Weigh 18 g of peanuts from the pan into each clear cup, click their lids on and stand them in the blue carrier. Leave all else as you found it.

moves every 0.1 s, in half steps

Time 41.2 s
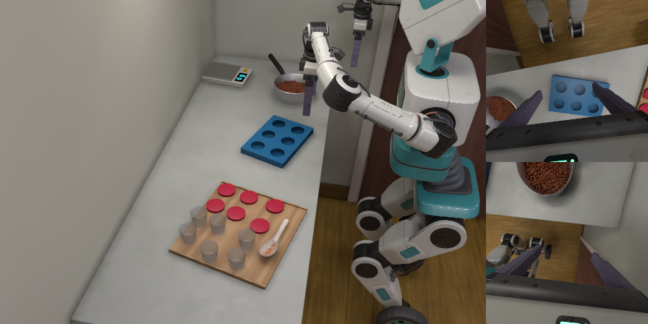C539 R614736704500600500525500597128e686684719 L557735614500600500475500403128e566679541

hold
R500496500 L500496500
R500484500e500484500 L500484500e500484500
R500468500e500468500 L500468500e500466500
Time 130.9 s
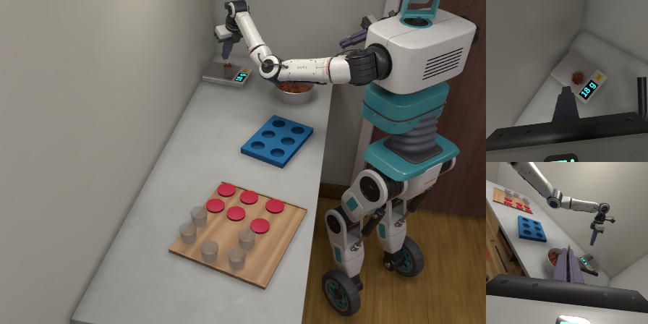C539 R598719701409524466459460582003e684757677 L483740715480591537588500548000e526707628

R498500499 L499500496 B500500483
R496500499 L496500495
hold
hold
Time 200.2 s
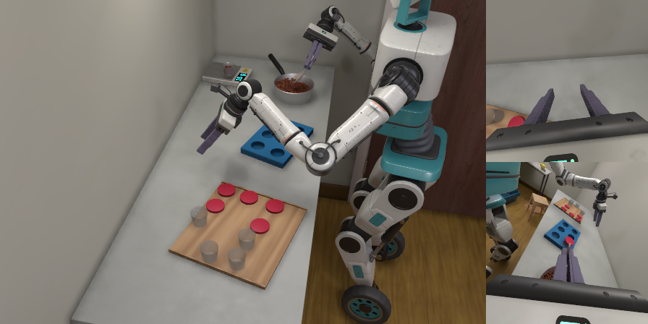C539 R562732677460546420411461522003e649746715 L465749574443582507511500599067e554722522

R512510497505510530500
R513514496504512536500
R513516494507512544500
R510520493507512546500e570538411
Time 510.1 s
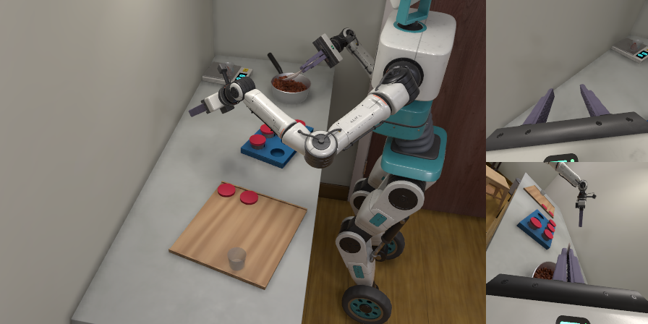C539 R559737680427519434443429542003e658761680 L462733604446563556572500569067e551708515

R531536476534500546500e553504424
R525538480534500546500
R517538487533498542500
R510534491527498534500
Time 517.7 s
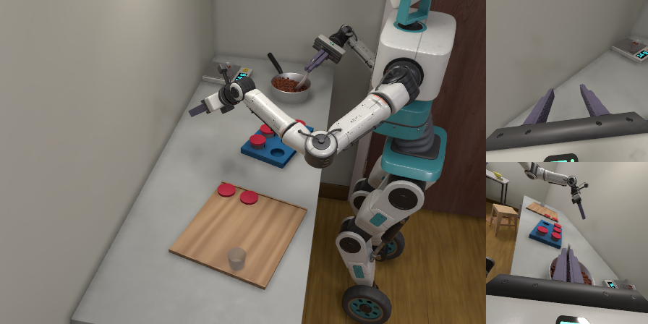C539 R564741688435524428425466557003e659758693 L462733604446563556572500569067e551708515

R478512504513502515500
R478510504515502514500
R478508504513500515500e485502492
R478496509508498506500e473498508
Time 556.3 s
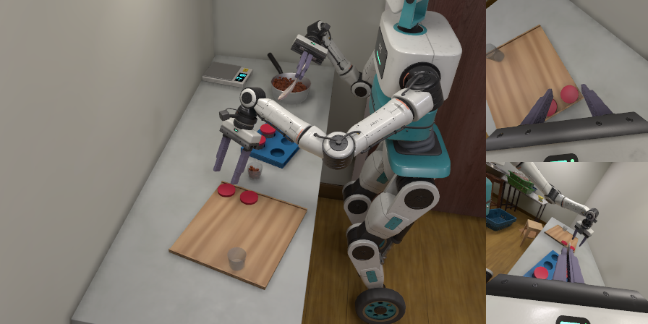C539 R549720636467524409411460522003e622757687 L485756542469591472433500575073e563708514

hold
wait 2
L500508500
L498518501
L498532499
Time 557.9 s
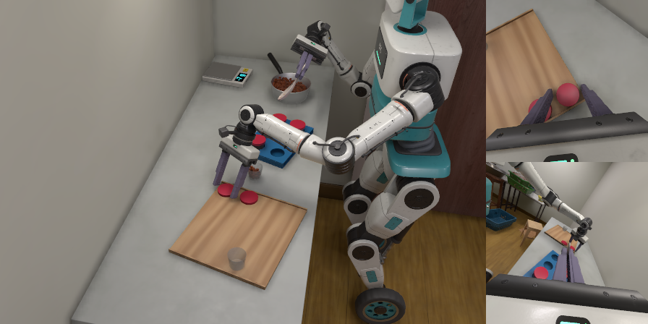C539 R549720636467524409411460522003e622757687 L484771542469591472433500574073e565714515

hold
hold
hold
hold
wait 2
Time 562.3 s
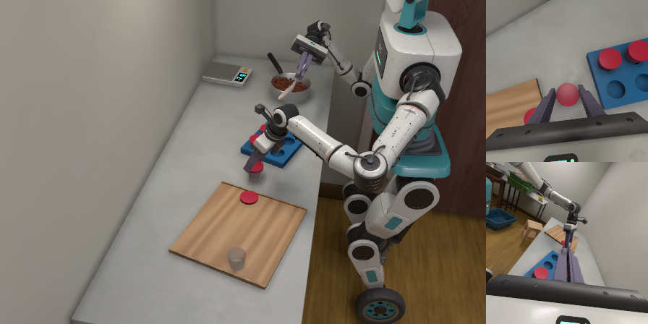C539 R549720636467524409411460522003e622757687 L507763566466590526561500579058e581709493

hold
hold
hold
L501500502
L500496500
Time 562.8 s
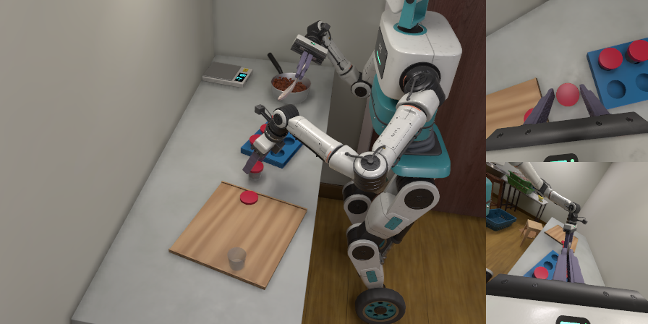C539 R549720636467524409411460522003e622757687 L507764565466590526561500579066e581709493

L498490501
L498484501498500501500
L498484501
L498488501
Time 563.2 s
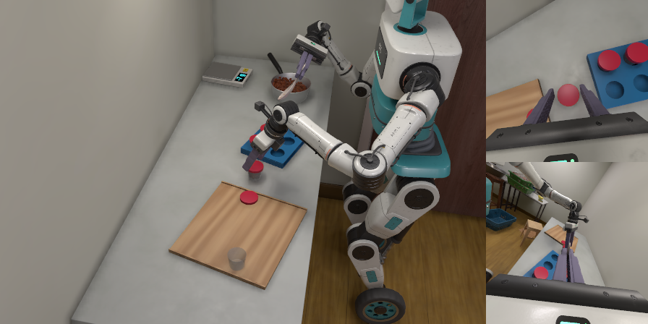C539 R549720636467524409411460522003e622757687 L507761565466591525561501579066e580708493

hold
hold
L500500500499500498467
hold
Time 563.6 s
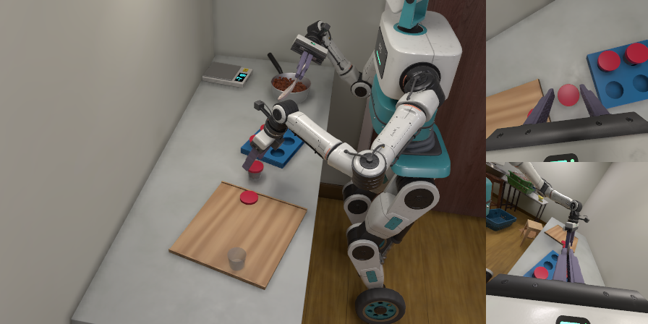C539 R549720636467524409411460522003e622757687 L507760565467591525561500579066e580708493

hold
hold
hold
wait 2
L500508500
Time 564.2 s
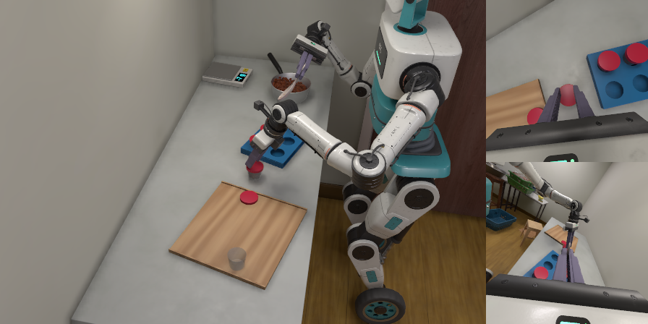C539 R549720636467524409411460522003e622757687 L507760565467591525561500579033e580708494

L500516500
L500524500
L500530500
L502538499
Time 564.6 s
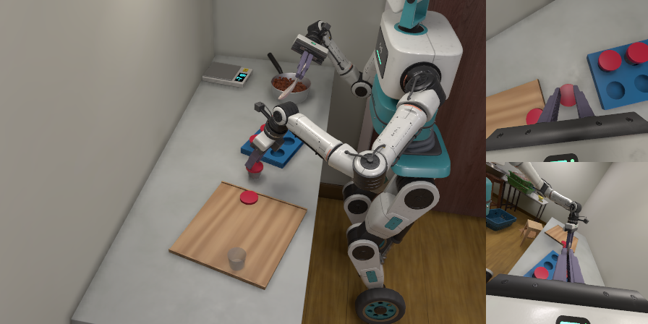C539 R550719636467524409411460521003e622757687 L507762566466590526561501579033e580709493

L501544498
L501538498e500504500
L501532498
L501518498
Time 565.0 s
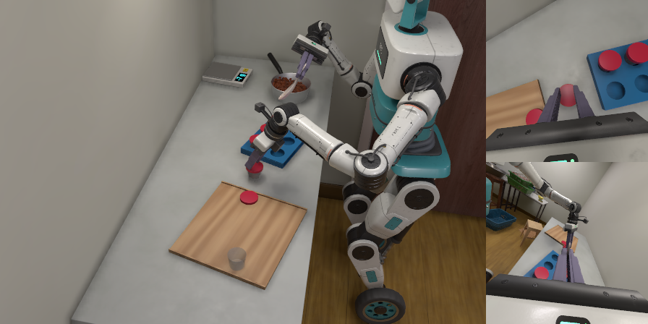C539 R550719636467524409411460522003e622758687 L506762566465590526561500579033e580708493

L502504499
L502496499
L502490499
hold
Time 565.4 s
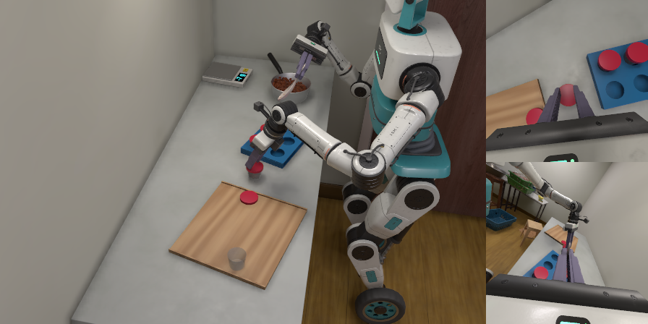C539 R549720636467524409411460522003e622758687 L507761566467591525561500579033e579708493

hold
hold
L500500500500500500536
hold
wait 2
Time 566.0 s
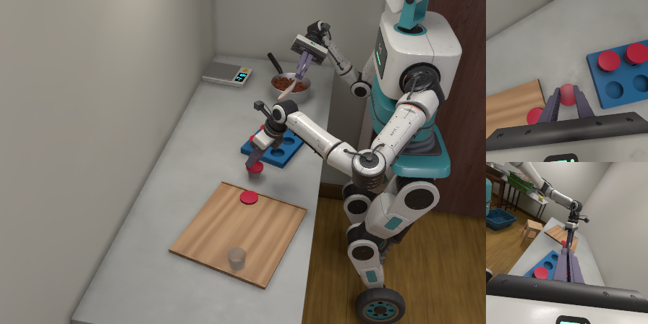C539 R549719636467524409411460522003e622758687 L507760566467591525561500579033e580707493

hold
hold
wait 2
L499502498
L501508498
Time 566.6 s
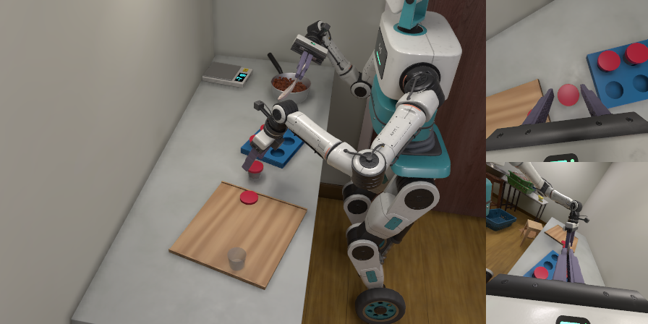C539 R549720636467524409411460522003e622758687 L507761565467591525561500579069e580707493

L505516496501500502500
L505520496
L505518496
L503512497
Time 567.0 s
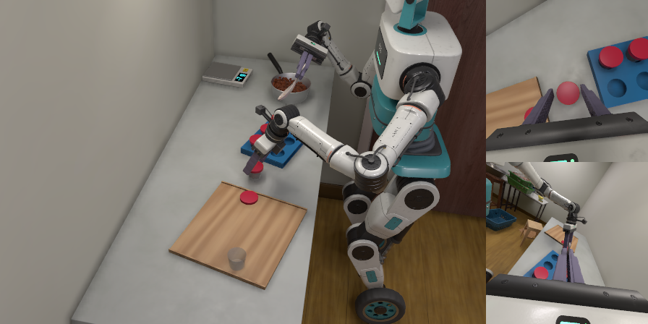C539 R549719636467524409411460522003e622758687 L508764565466591525561500579069e581708492

hold
hold
L500500500500500500487
hold
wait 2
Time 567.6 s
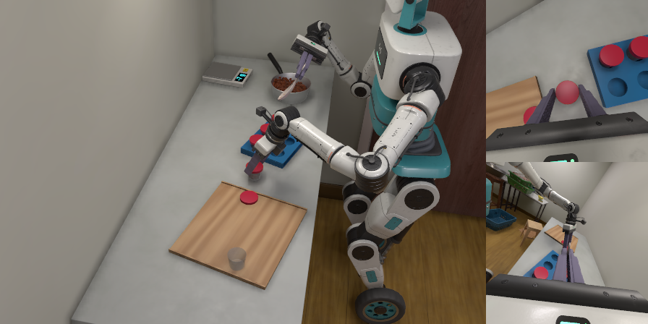C539 R549720636467524409411460522003e622758687 L508765564466591526561500579058e582709492

hold
hold
hold
L500488500
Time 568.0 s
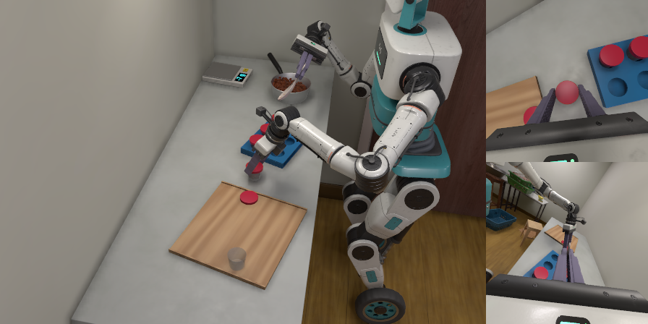C539 R549720636467524409411460522003e622758687 L508765564466591526561500579058e582709492

L500472500
L502450506500502500500
L510436512502506499500
L527442534502516499500
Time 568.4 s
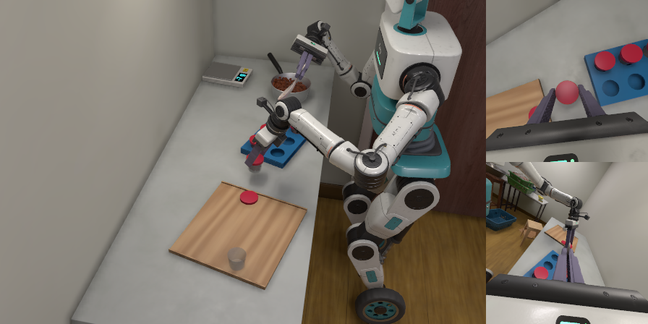C539 R549720636467524409411460522003e622758687 L508757565466590526562500579058e580706492

L545460555500526500500
L556482571500532500500
L562494576499534498500
L558500571499534498500
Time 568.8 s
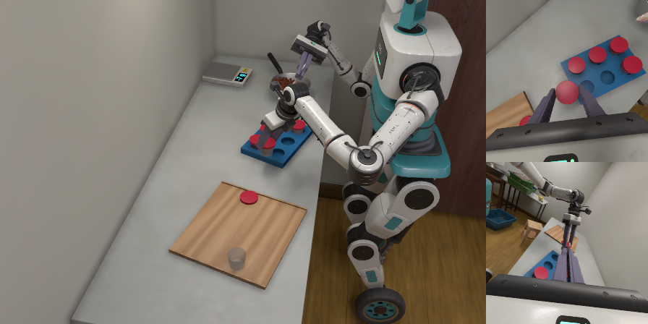C539 R549720636467524409411460522003e622758687 L520750580474591533578500562058e577706495

L551500562500530500500
L539500547502522499500
L523500529502514499500
L510502514
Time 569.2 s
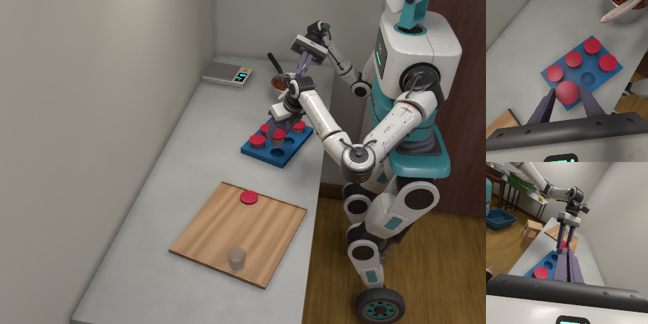C539 R549720636467524409411460522003e622758687 L529749590480590538588500548058e573707499

hold
hold
hold
hold
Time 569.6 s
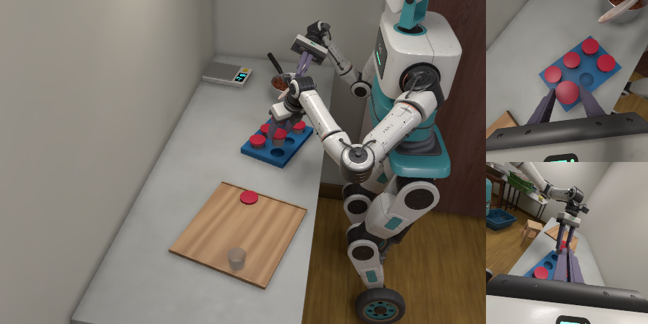C539 R549720636467524409411460522003e622758687 L529750591480590538588500547058e573708499

hold
L499508498
L499520498
L499534498
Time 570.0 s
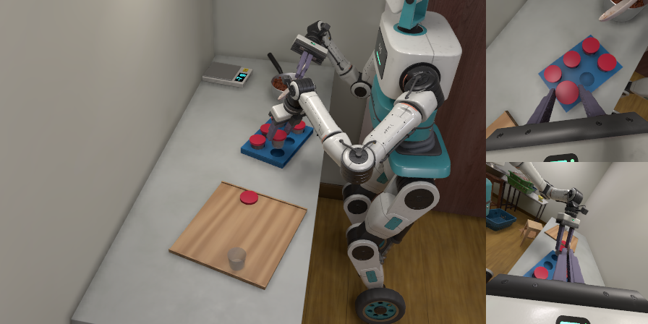C539 R549720636467524409411460522003e622758687 L529751591480590538588500547058e574708499

L499544498
L500542500
L500536500
L500528500
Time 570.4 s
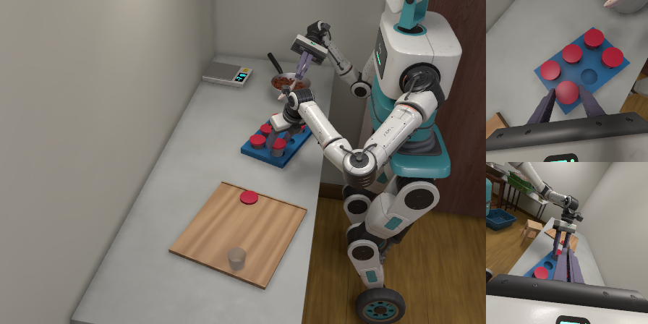C539 R549720636467524409411460522003e622758687 L529761591480590538588499547058e576712499

L500520500
L500512500
hold
hold
L502500499500500500510
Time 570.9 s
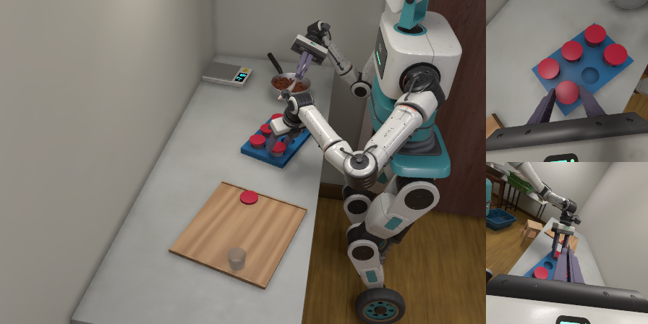C539 R549720636467524409411460522003e622758687 L529764591480590538588500547058e576713499

hold
L500500500
hold
hold
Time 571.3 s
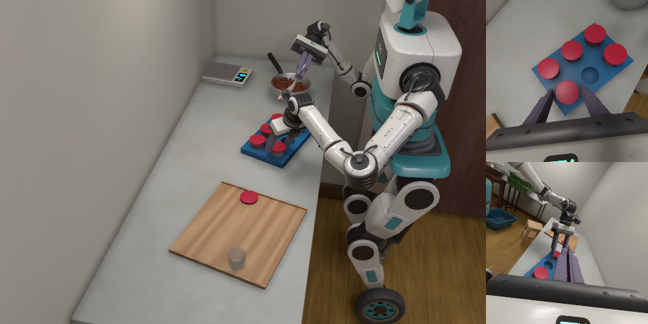C539 R549720636467524409411460522003e622758687 L529764591480590538588500547068e577713499

hold
L500498500
L500488500
L499474498
L497458490500496500500
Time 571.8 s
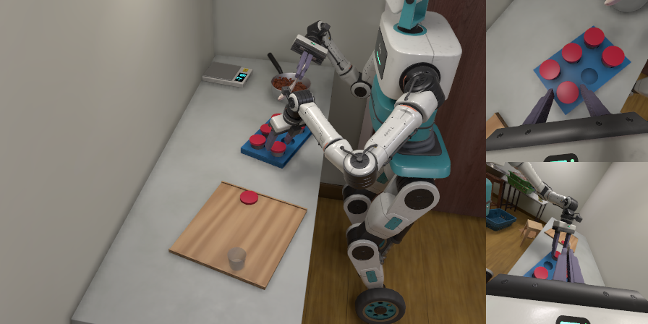C539 R549720636467524409411460522003e622758687 L529760590480590538588500548068e576712499

L492450481500488500500
L483462457501476504500
L474478433502462506500e534474459
L468490411504450505500
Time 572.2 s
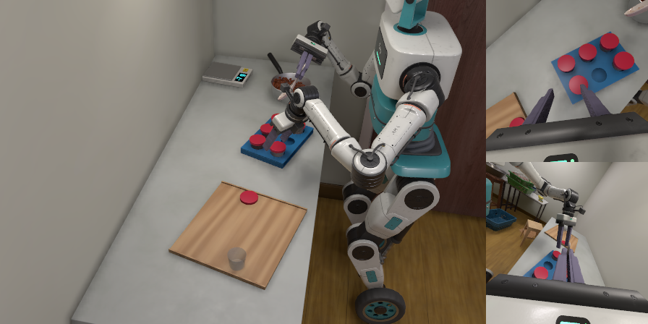C539 R549719636467524409411460521003e622758687 L525752579469589533575501566068e580707493

L462496399504442507500
L462500392505440509500
L462498392503442510500
L464498392502442508500
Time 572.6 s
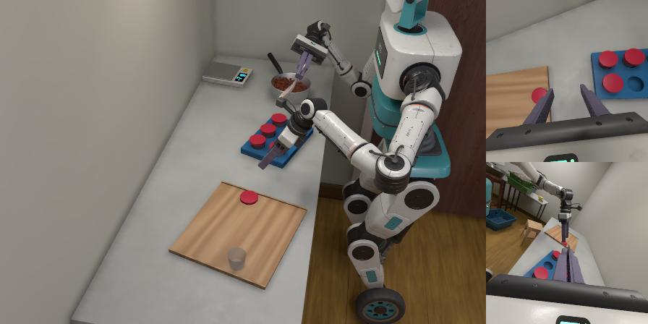C539 R549720636467524409411460522003e622757687 L516752555452586518538502592068e592702483

L464500392502440508500
L466498389500440508500
L467498389500440508500
L467498389498440509500
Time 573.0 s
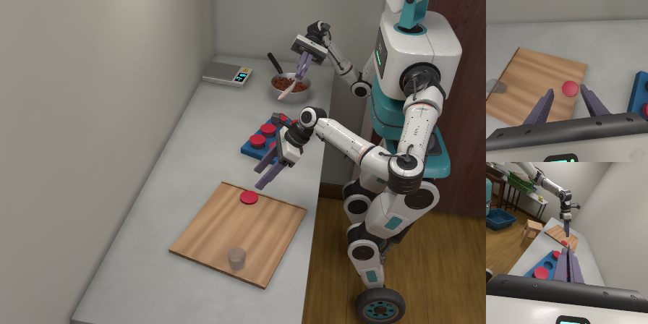C539 R549720636467524409411460522003e622757687 L509752531444582495493502600068e598699479

L467500389498440509500
L469498388496440509500e491502505
L471498388496440507500e482504509
L472498389496440507500
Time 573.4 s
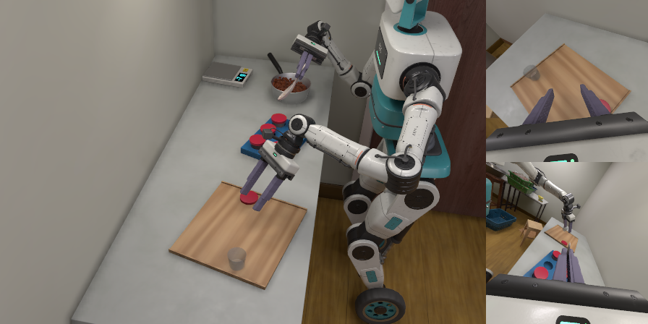C539 R549719636467524409411460522003e622757687 L502751506448579467449502586068e597699480

L474498391494440508500
L476498390492440507500
L477498392493442506500
L479498400493446506500
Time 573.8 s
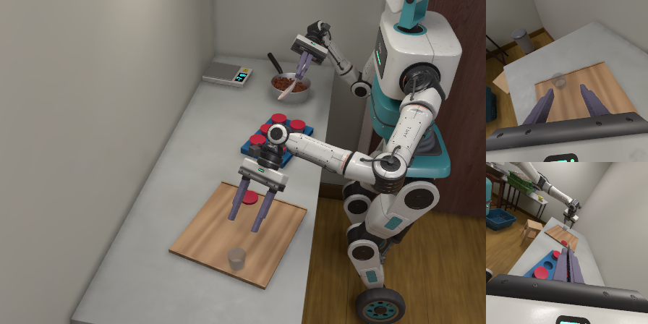C539 R549720636467524409411460522003e622757687 L498751484462575446420502560068e590703485

L482498409493450506500
L483498428493458506500
L488498443495468504500e466496525
L491500463497480503500e475490516
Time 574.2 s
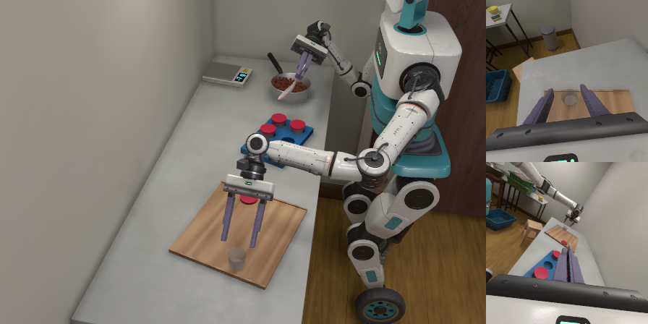C539 R549720636467524409411460522003e622758687 L495751467479572434405501531068e581705491

L494498479499490502500e484492509
L498500492498496501500e495496504
L499500498e498496501
L500500500500500500500
